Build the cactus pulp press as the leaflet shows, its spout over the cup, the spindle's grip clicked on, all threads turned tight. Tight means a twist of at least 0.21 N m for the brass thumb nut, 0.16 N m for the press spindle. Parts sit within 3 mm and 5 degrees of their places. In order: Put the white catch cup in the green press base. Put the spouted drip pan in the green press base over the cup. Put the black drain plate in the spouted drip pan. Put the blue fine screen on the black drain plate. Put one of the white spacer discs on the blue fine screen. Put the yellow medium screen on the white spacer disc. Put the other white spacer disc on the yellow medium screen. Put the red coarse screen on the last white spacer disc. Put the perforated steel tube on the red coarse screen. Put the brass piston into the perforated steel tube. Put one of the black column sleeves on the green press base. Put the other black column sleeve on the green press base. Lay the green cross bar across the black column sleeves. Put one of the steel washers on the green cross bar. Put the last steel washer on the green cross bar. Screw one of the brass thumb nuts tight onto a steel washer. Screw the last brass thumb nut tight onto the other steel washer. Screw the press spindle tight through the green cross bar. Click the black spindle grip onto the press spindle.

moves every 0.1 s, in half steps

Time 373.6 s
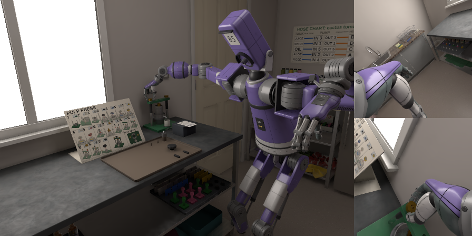C517 R449595690501600500402501517027t515525624i524568626m506567625r490541565e543547665 L591571420500600500584500555096t515512623i521394624m504394625r487393622e676553455

R498498498500470502500t500511497i499495498m500495498r500500498
Rt500519494i499493498m500491497r500500497
Rt501517495i499494499m500493498
R500500500500502500500t501513497i500496499m500496499r500500497
R498500502500528500500r500500497
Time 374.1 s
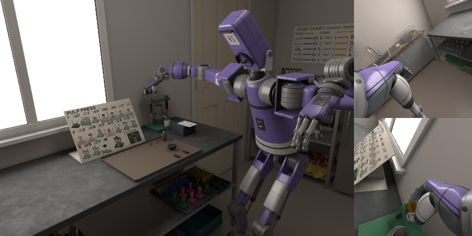C517 R448595690500600500400500504024t514527624i524566625m506565624r490541562e542549665 L591570420500600500584500555096t515512623i521394624m504394625r487393622e676553455

R500500502500562500500t501513497
R500500500500582500500i499496499r500501497
R498500500500588500500t501515496i499495499m500495498
R498500500500596500500t501517495i498493498m499493497r500501497
R498500500500602500500t502518495
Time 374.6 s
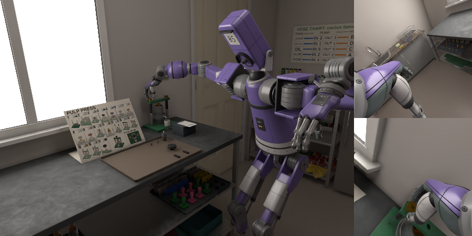C517 R449595690501600500427500568024t514527624i524566625m506565624r490542558e541544664 L591571420500600500584500555096t515512623i521394624m504394625r487393622e676553455

R496498502500608502500t502517495i499493498m500492497r500501498
R496498504500610502500t501508498i500497499m500497499r500501500
R501502506500606502500t501500500i501501500m501501500r500500501e392604427
R502504500500570498500t502501500i501504501m500503501
R500500498502496498500t503502500i500505501m500504501r500499501
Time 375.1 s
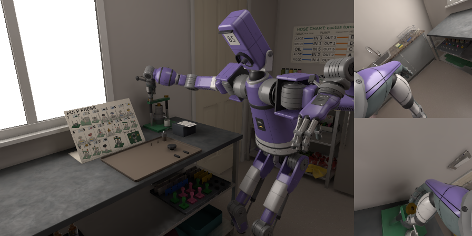C517 R448595690499600500501500600027t511523624i524564624m506564624r490542557e521563652 L591571420500600500584500555096t515512623i521394624m504394625r487393622e676553455

R500502500502430498500t502501499m500503500
R504498500502396498500e602398570
R504498496498388498500
R504500498496394498500e573436529
R502500500496402500500t501500501i500501501m500502501r500499503
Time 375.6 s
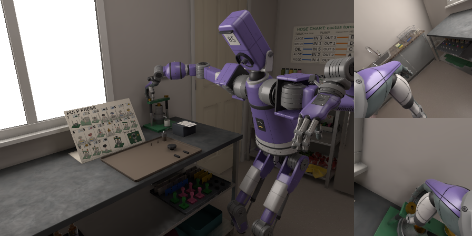C517 R448595690501600501430500572030t514523623i524569625m506568624r490542558e540545664 L591570420500600500584500555096t515512623i521394624m504394625r487393622e676553455

R500502500498404500500t501503501i500497500m500497501r500499508
R500500502498406502500i500496500
R500498500498422502500t500505500m500496500
R500498500498482502500i500499500m500499500
R500500498498548500500t501510498i499495499m500497499r500500498
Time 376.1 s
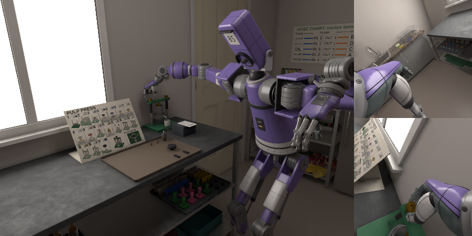C517 R448595690500600500401500513026t515526624i524567626m506566625r490541566e543547665 L591571420500600500584500555096t515512623i521394624m504394625r487393622e676553455

R500500498500582500500t502517495i499491498m500493497r500500497
R498500498500592500500t503519494i499490497
R498500498500598500500t504519495i499488497m499491497r500500497e469512487
R496498498500602502500t505519495r500500497
R494498501502610502500t504514496i499492498m500494498r500500498
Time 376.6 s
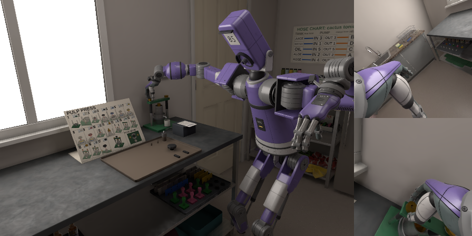C517 R449595690500600499445501584022t512527624i524565625m506564625r490541561e538547663 L591571420500600500584500555096t515512623i521394624m504394625r487393622e676553455

R496500504502608502500t502505499i499498499m501499499r500500501
R500502504500602502500t502501499i500503500m501502500r500500502
R500502498500550498500t503502499i500505500m500504500
R498500496502472498500t503502500i501505501m500504501e527472527
R500500502502418498500t502500500i500504500m500503500
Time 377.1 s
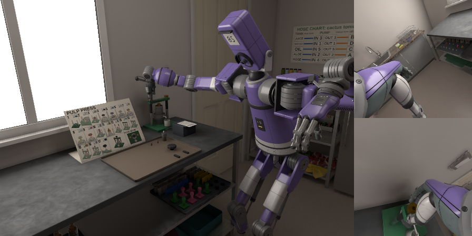C517 R447595690499600500494499600029t511523624i524567625m506567625r490541563e524562654 L590571420500600500584500555096t515512623i521394624m504394625r487393622e676553455

R506500499500398498500e601392564
R504500496498390498500i500502500
R504500498498394500500
R502498500498402500500t502501500i500500501r500500504
R500498502498408500500i500496500m500496500
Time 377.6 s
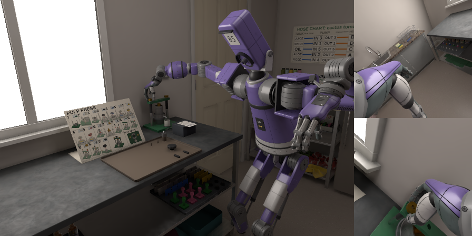C517 R448595690501600501417500555031t513524624i524570625m506569625r490541563e543543665 L591571420500600500584500555096t515512623i521394624m504394625r487393622e676553455

R500498504498412502500i500495500
R498500502498428502500i500498499m500499500
R498500500498490502500t501505499i499498499r500500499
R500500498500550500500t501513497i499495498m500497498r500500497
R502498498500580500500t502521495i499492498m499493497
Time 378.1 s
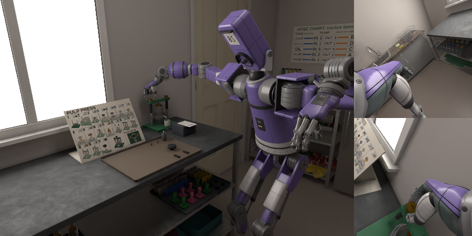C517 R448595690500600500403500523028t515524624i524566625m506567625r490541566e544544665 L591570420500600500584500555096t515512623i521394624m504394625r487393622e676553455

R500500500500590500500t502518495i499491498r500500497e485486491
R498500500500598500500t502517496i498490498m499491498r500500497
R496498500502602502500m500491497
R496498502502610502500t502513497i499493498m500494498
R498500504500602502500t501505499i500498499m500499499r500500501e406620449
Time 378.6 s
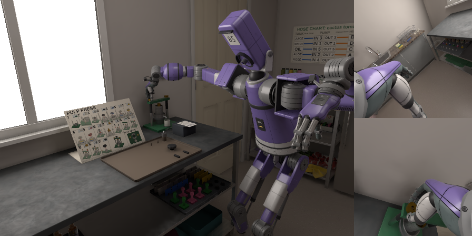C517 R448595690500600501463499593023t513526624i523563625m506565624r490541561e533551661 L591570420500600500584500555096t515512623i521394624m504394625r487393622e676553455

R505504506498594500500t502501499i501503500m500502500
R502502500500562498500t501501499i501505500m500503500
R500502498502492498500t501502499m500504500r500500501e509492507
R500500500502430500500t501501500i500503500m500502500
R504498498500400498500e602390570
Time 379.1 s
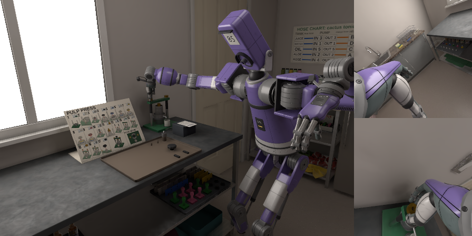C517 R448595691499600501484499599031t515522624i525568624m506569624r490541563e527559657 L591571420500600500584500555096t515512623i521394624m504394625r487393622e676553455

R503498494498388498500
R504502498498392498500t499504499
R502500500498402500500
R500500502496406500500t500504500i500498501m501497501r500500503
R500498504498408502500t500500501
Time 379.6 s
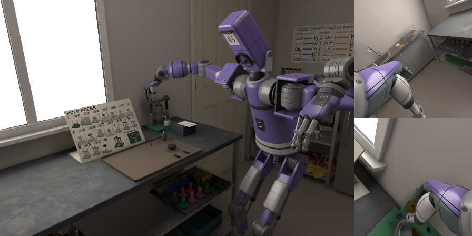C517 R449596690501600500411501546028t515525624i524568625m506568624r490541563e543543665 L591571420500600500584500555096t515512623i521394624m504394625r487393622e676553455

R498498502498416502500t500498501i500497501m500497501
R498498500498470502500t501501500i499499500m499500500
R498500498498536500500t501509498i499496499m500497499r500500498
R502500498500576500500t502518495i499493497m500494497r500500497
R500498496500588502500t502519494i499492497m500493496e493480495
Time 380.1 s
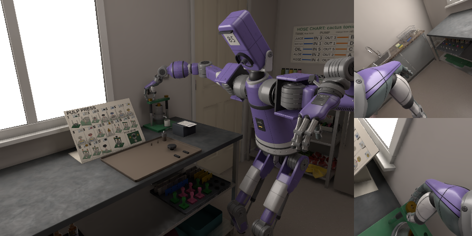C517 R449596690501600500408501540023t514527624i524567625m506565625r490541564e544543665 L591570420500600500584500555096t515512623i521394624m504394625r487393622e676553455

R498498498500594502500t503519495i499489497m500491497r500500497
R496498498500596502500t504517495r500500497
R494496499502600502500t505518495
R494496503502600502500t503510498i499496499m499496499r500500499
R498500504500592502500t501501500i500501500m500500499r500500502
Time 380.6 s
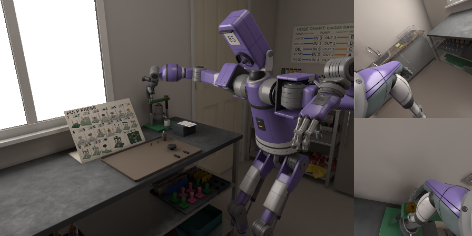C517 R448595690500600501472499596023t511525624i524563625m506563625r490541560e531555659 L591570420500600500584500555096t515512623i521394624m504394625r487393622e676553455

R502502502498584500500t502502499i500504500m500502499
R500502498500538498500t502502499i500505500m500504500
R498500498502474498500t503502499i500504500m500504500e529480525
R500498502502428500500
R502498498500408498500e597380566
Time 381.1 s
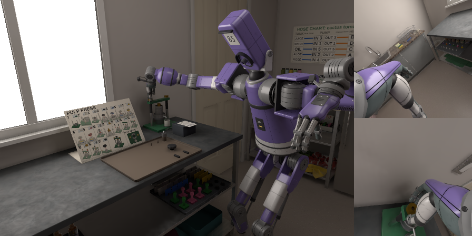C517 R448596691500600501482499598031t512522624i524568625m506567624r490541563e528559658 L591571420500600500584500555096t515512623i521394624m504394625r487393622e676553455

R499498494498400498500
R504500498496400500500t501503500
R502500500496400500500
R502498504498406500500t502499501i500498501m500498502r500499504
R500498504498410502500i500497501m500502502
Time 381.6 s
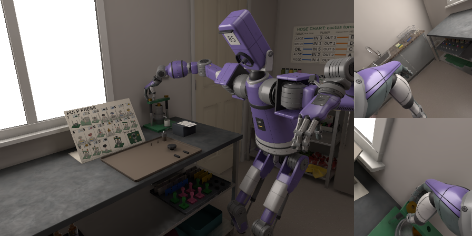C517 R449596690501600500412501548028t514525624i524569625m506568624r490540563e543542664 L591571420500600500584500555096t515512623i521394624m504394625r487393622e676553455

R500498502498414502500m500502501r500500503
R498500498500458502500t501505499i499499499m500499499
R498500500500524502500t501513497i499496498m500494497r500500498
R502500500500570500500t501516496i499494498m500491497r500500497
R500498498500588500500t501512498i499495499m500495499e495476492
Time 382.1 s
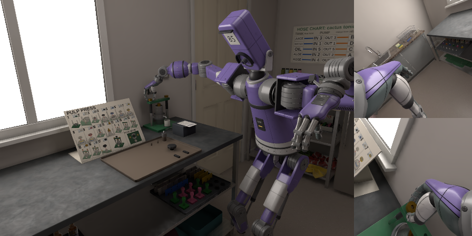C517 R449596690500600500407500537025t515527624i524567625m506566624r490540565e544542665 L591570420500600500584500555096t515512623i521394624m504394625r487393622e676553455

R498498500500590500500t502512498i499493499m500494499r500500497
R498498500500574502500t503514497i499492498m499493498r500500497
R500500500500542502500t503517495m499492497
Rt504519494i499492498r500500497
Rt503517495i499493498
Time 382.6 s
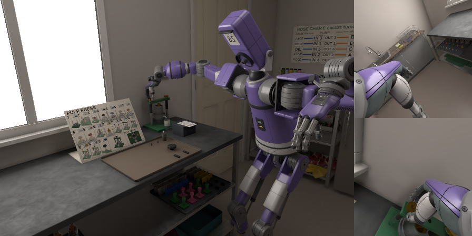C517 R448596690499600500437500577024t514527624i524566625m506565625r490540561e540542663 L591571420500600500584500555096t515512623i521394624m504394625r487393622e676553455

Rt503513497i499495499m500495498r500501497
R498498500500518500500r500501497
R496498500500554498500
R496498502500580500500t503515496i498493498m500494498r500501498
R500500504500588502500t504518495m500493497e419620458
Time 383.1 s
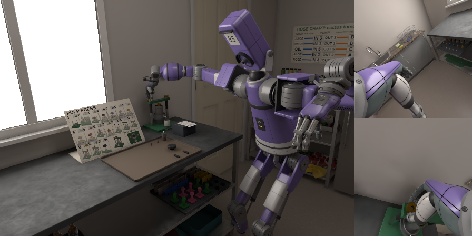C517 R448595690500600500465500594024t514526624i524564625m506565625r490541557e533551660 L591570420500600500584500555096t515512623i521394624m504394625r487393622e676553455

R502504504500586500500t505520494i499494498m500492497r500502499
R500504498500576498500m500494498
R502502498502544498500
Rt503521494
R500502500t502519494m500492497
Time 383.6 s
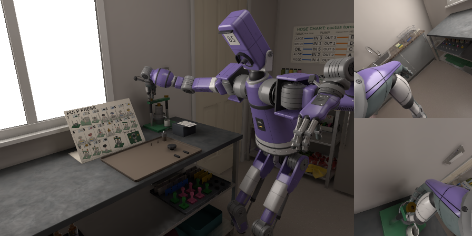C517 R448595690499600500515500599023t515526624i524565625m506565625r490543556e517565647 L591571420500600500584500555096t515512623i521394624m504394625r487393622e676553455

hold
Rt501514497i499495499m500495498
Rt500504500i500499500m500498500
R500502502500488500500t500499500i500501500m500501500
R498500504500454500500t500499500i500501500m500501500e554476555
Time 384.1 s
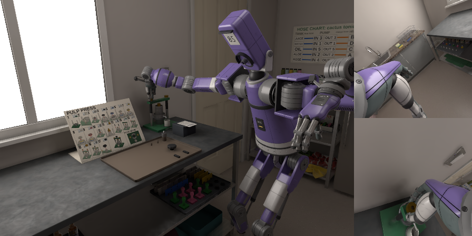C517 R448595690499600500511500599025t515525625i524565625m506566625r490543556e518565648 L591571420500600500584500555096t515512623i521394624m504394625r487393622e676553455

R498500504500422500500t500498500i500502500m500502500
R502498500500402498500t500498500i500503500m500503500e602394574
R504498496498392498500
R506500499496392500500t499501499
R502500500498400500500i500501500m500501500r500499502
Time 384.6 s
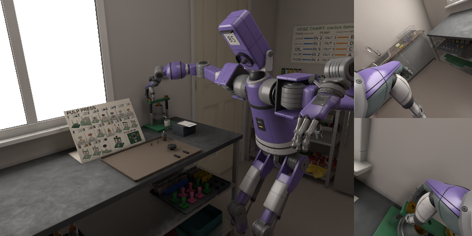C517 R448596690501600501426500567031t516523624i524568625m506569625r490543556e540544663 L591571420500600500584500555096t515512623i521394624m504394625r487393622e676553455

R500498500498406502500t499506500i500497501m501496501r500497511
R500498502498410502500t499505500r500497510
R500498504498416502500i500496500
R498500500498464502500i500498499m500499499
R498500498500530500500t501509498i499494498m500496498r500500499
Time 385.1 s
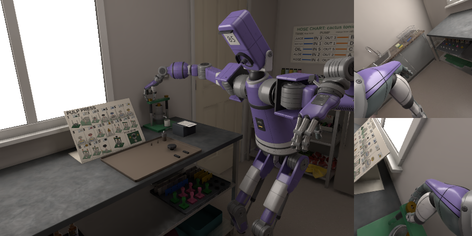C517 R448596690500600500402500518026t514525624i524567625m506566625r490540566e543547665 L591570420500600500584500555096t515512623i521394624m504394625r487393622e676553455

R502498498500572500500t502517496i499492498m499493497r500500497e508476501
R500498498500588500500t503520494i499490497m499492496
R498498500500592502500r500500497
R498498500502572502500t505519494i498488497m500491497r500500497
R498498500502536502500
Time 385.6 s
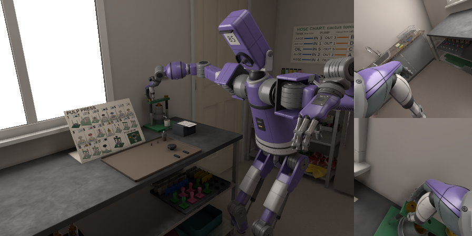C517 R449596690500600500436500576022t513528624i524565625m506563624r490540561e541544664 L591571420500600500584500555096t515512623i521394624m504394625r487393622e676553455

Rr500500497
hold
R498498500500500500500t505516496i499492498m500495499r500501497
R496498498500528500500t505514497i499493498m500496499
R494498499500572500500t505512497m500497499r500501498
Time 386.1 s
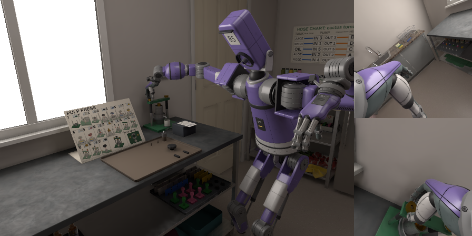C517 R449595690500600500448500586022t513527624i524565625m506563625r490541557e539545663 L591570420500600500584500555096t515512623i521394624m504394625r487393622e676553455

R494498501500598502500t505511498i499494499m500498499r500501499
R498502504500596502500t506509498i499497499m500499499r500501499
R500502502500586500500t506508499i499499500r500501500
R500502496500554498500t505508499m500501501r500500501
R497502494502522498500m500501501r500500502
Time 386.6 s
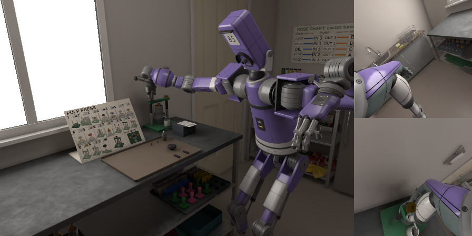C517 R448595690499600499514501599025t514525625i523565626m506565625r490542557e517565648 L591571420500600500584500555096t515512623i521394624m504394625r487393622e676553455

Rt504508498m500498499
R500502500
Rt504507498m500498499r500500501
Rt503506499i500498499
Rt501502500i500499500m500499500
R498502500500492500500t500499500i500501500m500501500r500500499
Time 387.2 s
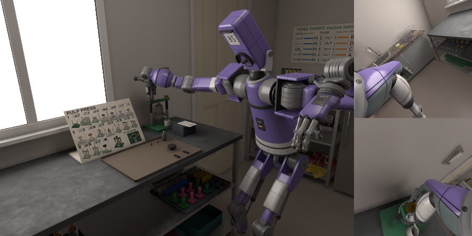C517 R448595690500600500515500599025t515525624i523566625m506565625r490542559e517565647 L591571420500600500584500555096t515512623i521394624m504394625r487393622e676553455

R498500504500464500500t500499500e543490542
R498500504500430500500t500498500i500502500m500502500
R500496500500406500500t500498500i500503500m500502500e605396582
R499498494498394498500t499498500i500504500m500504500
R506500499496392498500t499499500i500504500r500500501
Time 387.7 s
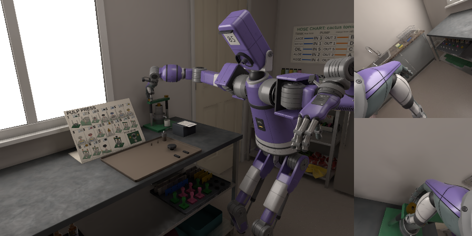C517 R448596690501600501453499588032t515522625i523569626m506568625r490542558e535549662 L591570420500600500584500555096t515512623i521394624m504394625r487393622e676553455

R504500500496398500500
R502498502498404502500t500506500i500495500m501496500r500498508
R500498504498408502500t501508500
R498498504498414502500i500494500m500495500
R498498500498444502500t501506499i500497499m500498499
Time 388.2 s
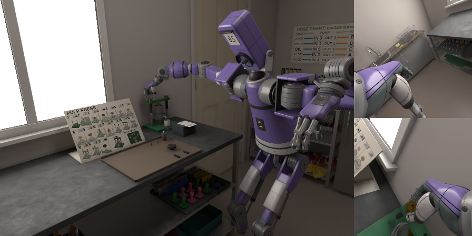C517 R449596690501600500404501529027t515525625i523567626m507567625r490540565e543545665 L591571420500600500584500555096t515512623i521394624m504394625r487393622e676553455

R498498500500510502500t501510497i500495498m500497498r500501498
R500500500500562500500t501513496i500494498m500495498r500500497
R500500498500584500500t501514497i499493499
R498498498500592500500t502514497i499493499m500495499r500500497e481492490
R498498500500582500500t503515496i499492498m500494498r500500497
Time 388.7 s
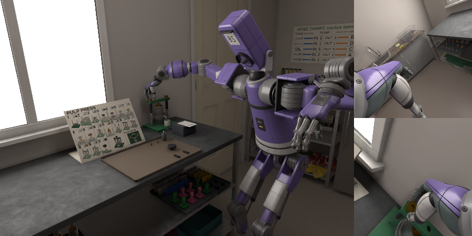C517 R449596690500600499422501562023t513527624i524566626m506565625r490540563e542542664 L591570420500600500584500555096t515512623i521394624m504394625r487393622e676553455

R498498500502548502500t504516496m500493498
Rm499494498r500500497
R500498500500502500500t505514497i499495499m499496499
Rt505512497i499496499m500497499r500501497
Rt504510498
